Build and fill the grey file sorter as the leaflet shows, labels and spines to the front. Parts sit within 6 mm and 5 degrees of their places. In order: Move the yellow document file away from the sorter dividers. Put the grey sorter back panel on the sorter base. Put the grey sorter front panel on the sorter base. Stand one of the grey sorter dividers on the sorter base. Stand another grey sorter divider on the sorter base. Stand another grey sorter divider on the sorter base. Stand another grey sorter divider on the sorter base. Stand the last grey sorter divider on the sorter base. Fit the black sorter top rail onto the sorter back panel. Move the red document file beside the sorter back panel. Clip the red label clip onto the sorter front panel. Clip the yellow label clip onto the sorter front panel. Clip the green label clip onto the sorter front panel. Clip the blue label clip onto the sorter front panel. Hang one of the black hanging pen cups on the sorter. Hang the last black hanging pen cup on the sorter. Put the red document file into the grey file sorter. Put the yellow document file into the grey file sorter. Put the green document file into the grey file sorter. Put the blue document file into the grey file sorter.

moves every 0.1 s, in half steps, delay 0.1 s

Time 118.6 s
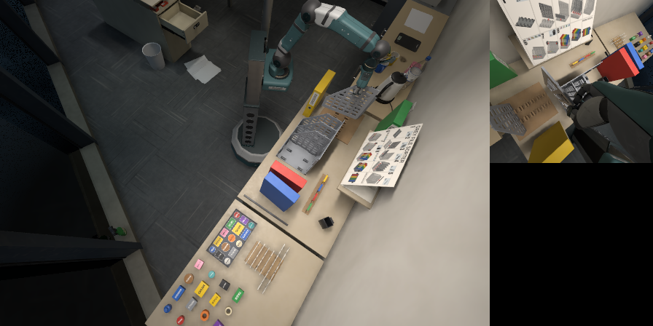C569 R660737462522580555475559424000t521562613i523574599m504576605e581677512

R424466427502506502500
R422474427502508502500
R420482426500508500500
R418492426500508500500
R418498426502510500500
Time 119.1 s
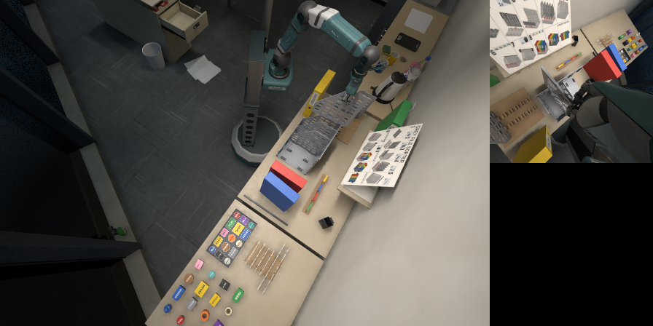C569 R639729444524580555469560426000t521562613i523574599m504576605e577676508

R420504424502510502500
R420512424502510500500
R420522428500510500500
R423528433500510500500
R444536451500508500500
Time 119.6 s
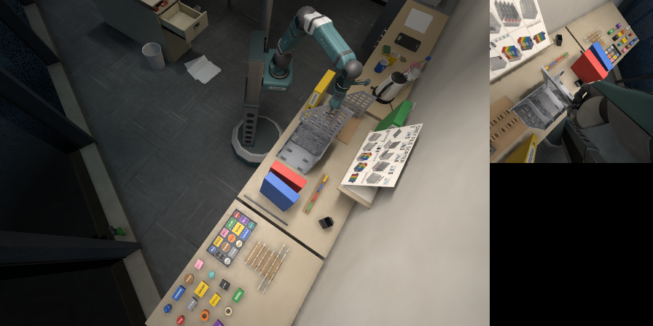C569 R617731424528580553462560430000t521562613i523574599m504576605e574678500

R469540470
R488538488
R497530495
R500520500
R500512498
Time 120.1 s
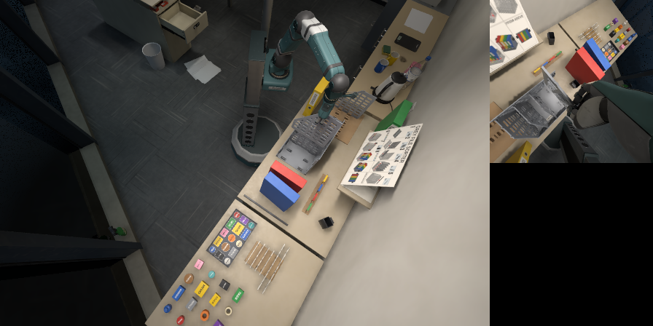C569 R609740417530580552460560431000t521562613i523574599m504576605e573679496

hold
R500502500
hold
hold
hold
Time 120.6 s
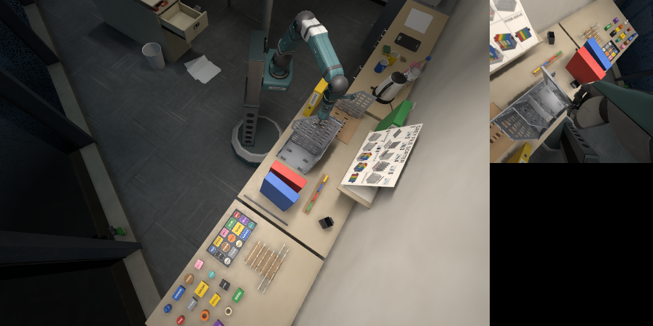C569 R609742417530580552460560431000t521562613i523574599m504576605e573679496

hold
R502498502
R502498502502498500500
R502498502
R502500502502498500500
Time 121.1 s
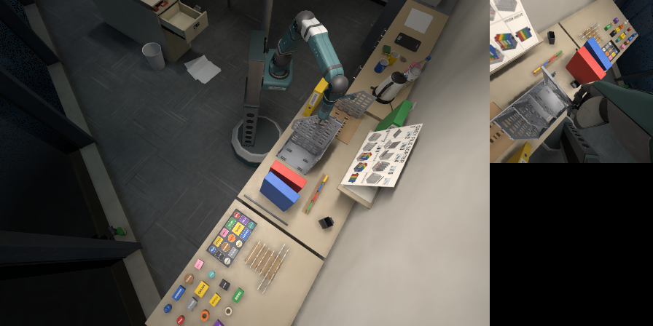C569 R609742417530580553460561431000t521562613i523574599m504576605e573680496

hold
hold
R500498500
hold
hold
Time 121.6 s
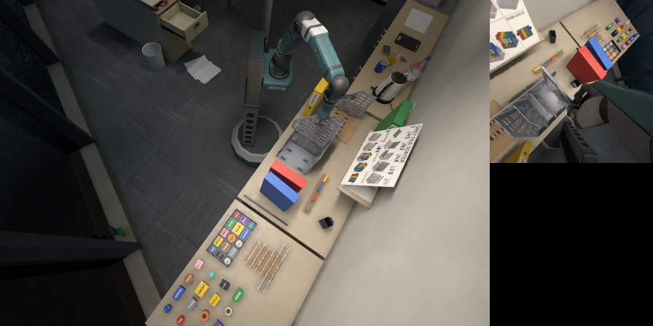C569 R609742418529579554461561431000t521562613i523574599m504576605e573680496

R502500500500498500500
R502500498
R505502495502498500500
R508502491
R512506490502498500500
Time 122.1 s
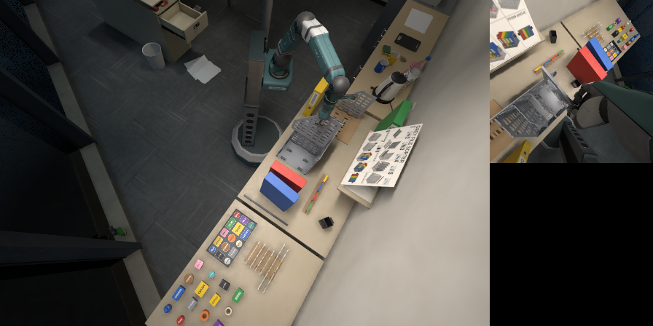C569 R610742417528579555461561431000t521562613i523574599m504576605e574680495

R512512492
R507520495500498500500
R500524498
R498526500
R500524502
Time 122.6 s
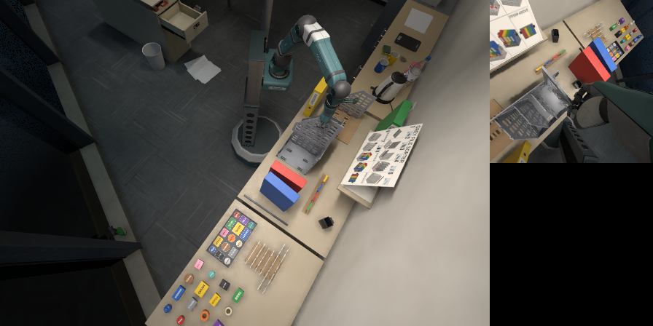C569 R612746416527579556462562431000t521562613i523574599m504576605e575681492

R500520500
R500516500
R500510500
R500506500
hold
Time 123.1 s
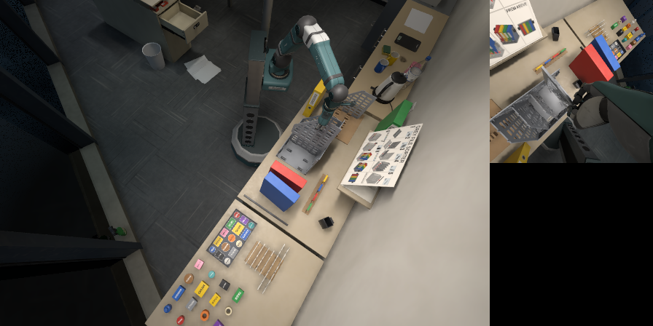C569 R612751416527579556462562431000t521562613i523574599m504576605e575682491

hold
hold
R500512500
R500528500
R500544500
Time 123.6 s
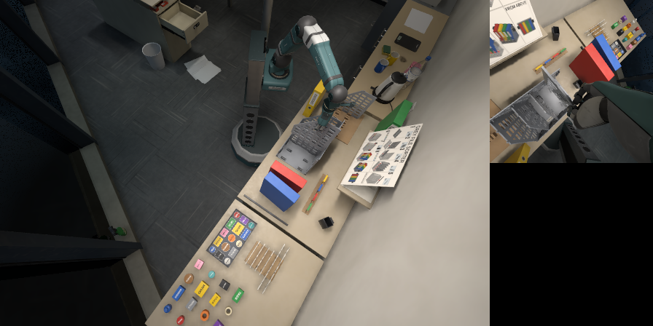C569 R612753416527579556462562431000t521562613i523574599m504576605e575682491

R500554500
R500564500500502500500
R500568500
R498572500
R498572498
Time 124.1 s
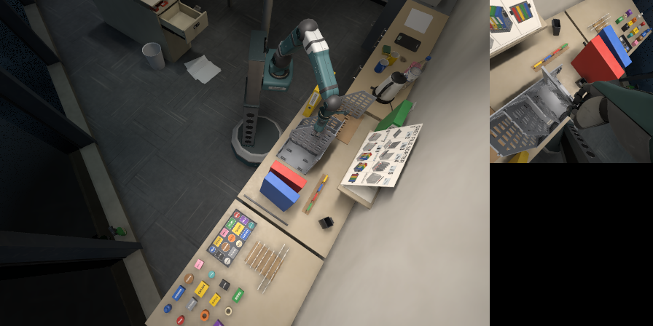C569 R612769415527578556462562432000t521562613i523574599m504576605e576683488

R500570500
R500566500
R500558500498502500500
R498552500
R500548500
